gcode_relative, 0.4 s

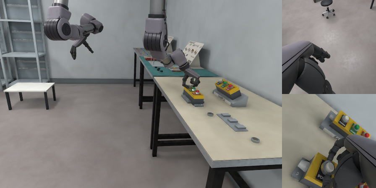R 394 -354 860, -1 0 -100, 43 -90 -1, 19, tips 15 22 108, 23 68 110, 5 45 63, -12 42 56, -27 39 51. L 251 345 1023, 39 -8 -92, 49 -82 28, 96, tips 15 12 123, 26 -105 124, 5 -106 125, -16 -106 122, -40 -102 103. Base. Camera -776 -497 1211, 87 36 -34, 39 -92 4

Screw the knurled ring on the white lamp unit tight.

T1 G91 G1 X3.2 Y-0.8 Z0.0 A-0.1 B-0.1 C44.8 S18.7
T1 M100 (thumb) 0.5 0.9 0.0
T1 M100 (middle) 0.0 -2.4 8.0
T1 M100 (ring) -0.1 -3.3 7.8
T1 M100 (little) 0.2 0.3 6.6
